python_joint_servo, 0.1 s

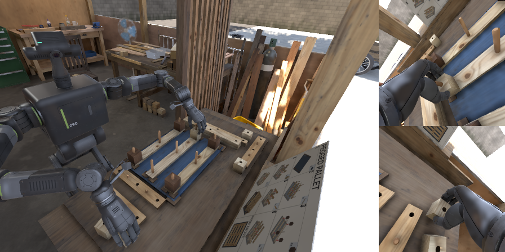R joints 97 33 -94 84 -118 66 -122, 629 -147 91, 0 0 -100, 100 0 0, 44, tips 17 18 124, 20 77 125, 4 77 125, -12 76 121, -28 73 109. L joints 78 84 -70 110 69 -62 25, 474 434 101, 1 10 -99, -100 6 -1, 45, tips 15 -17 124, 21 -77 125, 4 -77 125, -13 -75 121, -28 -73 109. Torso joints 248. Base. Camera 944 -272 726, -48 66 -58, 78 62 5
right.servo_j([1.694, 0.579, -1.633, 1.471, -2.066, 1.153, -2.123])
right.gripper.move(0.044)
right.move_thumb(0.017, 0.018, 0.124)
right.move_index(0.020, 0.077, 0.125)
right.move_middle(0.004, 0.077, 0.125)
right.move_ring(-0.012, 0.076, 0.121)
right.move_little(-0.028, 0.073, 0.109)
left.servo_j([1.357, 1.463, -1.217, 1.920, 1.201, -1.076, 0.441])
left.gripper.move(0.045)
left.move_thumb(0.015, -0.017, 0.124)
left.move_index(0.021, -0.077, 0.125)
left.move_middle(0.004, -0.077, 0.125)
left.move_ring(-0.013, -0.075, 0.121)
left.move_little(-0.028, -0.073, 0.109)
torso.move(0.248)
base.move(0.000, 0.000, 0.000)

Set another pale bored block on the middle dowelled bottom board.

right.servo_j([1.703, 0.578, -1.629, 1.471, -2.056, 1.163, -2.128])
right.gripper.move(0.029)
right.move_thumb(0.015, 0.038, 0.119)
right.move_index(0.020, 0.065, 0.123)
right.move_middle(0.004, 0.070, 0.123)
right.move_ring(-0.013, 0.073, 0.121)
left.servo_j([1.356, 1.463, -1.217, 1.919, 1.202, -1.076, 0.440])
left.gripper.move(0.030)
left.move_thumb(0.015, -0.040, 0.119)
left.move_index(0.021, -0.065, 0.123)
left.move_middle(0.005, -0.070, 0.123)
left.move_ring(-0.012, -0.073, 0.122)
